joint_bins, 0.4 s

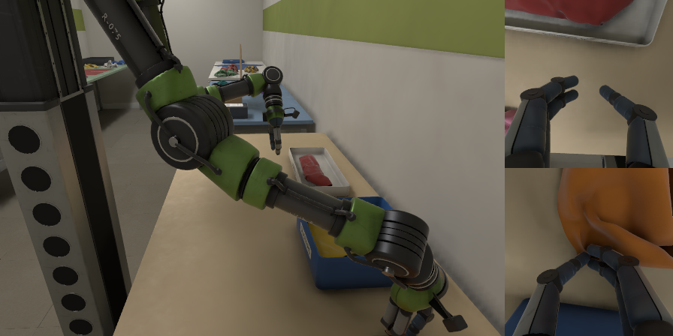R joints 23 26 48 36 -48 119, 623 -401 18, 0 0 -100, -94 -33 0, 0, tips 0 -7 146, 12 6 147, -12 4 147. L joints 18 1 101 41 -107 81, 470 272 131, 9 0 -100, 0 -100 0, 30, tips 0 24 145, 12 -23 146, -12 -23 146. Torso joints 732. Base. Camera 333 -788 524, 4 91 -40, 100 -5 0

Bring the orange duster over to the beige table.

128 125 136 125 124 132 0 128 138 121 128 120 123 128 120 124 128 128 128 128 128 128 62 128 128 128 128 128 128 128 128 128 128 128 128 128
